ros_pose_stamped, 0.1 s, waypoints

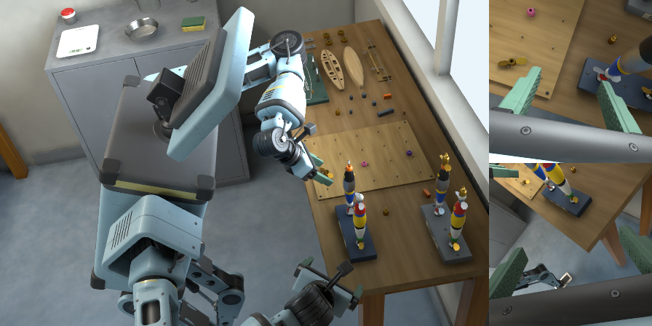R 418 -277 1071, 27 75 -60, 83 -50 -26, 110. L 424 106 1002, 61 17 -78, 25 -97 -1, 68. Base. Camera 392 -972 2126, -12 71 -70, 99 1 -15
right_pose: {position: {x: 0.4185, y: -0.2765, z: 1.0705}, orientation: {x: -0.806, y: -0.390, z: -0.317, w: 0.313}}
right_gripper: {position: 0.1100}
left_pose: {position: {x: 0.4243, y: 0.1062, z: 1.0016}, orientation: {x: -0.935, y: -0.119, z: -0.330, w: 0.049}}
left_gripper: {position: 0.0681}
base: {forward: 0.0000, left: 0.0000, turn_left: 0.000}

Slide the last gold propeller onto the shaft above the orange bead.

right_pose: {position: {x: 0.4190, y: -0.2771, z: 1.0707}, orientation: {x: -0.804, y: -0.392, z: -0.321, w: 0.311}}
left_pose: {position: {x: 0.4232, y: 0.1862, z: 0.9616}, orientation: {x: -0.910, y: -0.241, z: -0.324, w: 0.094}}
base: {forward: -0.0007, left: 0.0002, turn_left: 0.000}
